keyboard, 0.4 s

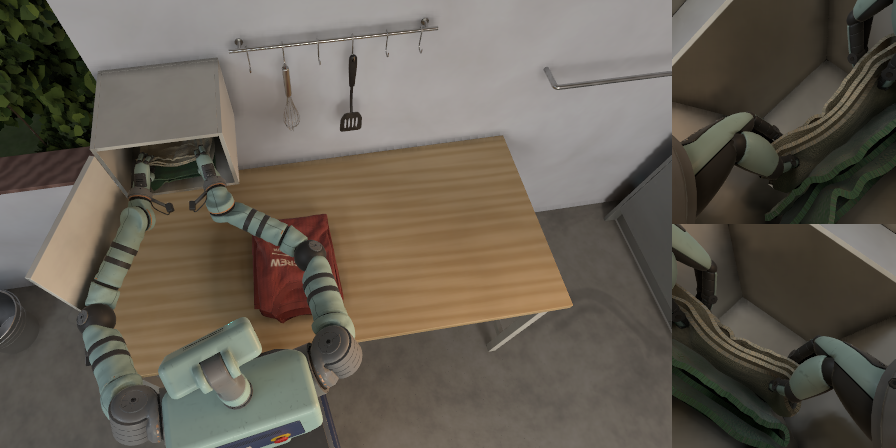R -411 1152 836, -40 50 77, -8 -86 51, 5, tips 14 31 104, 17 49 106, 4 48 105. L -550 1153 814, -3 52 86, 8 85 -51, 5, tips 14 -31 104, 18 -48 105, 2 -49 105. Base. Camera 2335, 0 89 46, 100 0 0

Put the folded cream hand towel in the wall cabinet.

R> a1 f1 w8 x5 L> a1 w8 x5 B -5 1 0.0
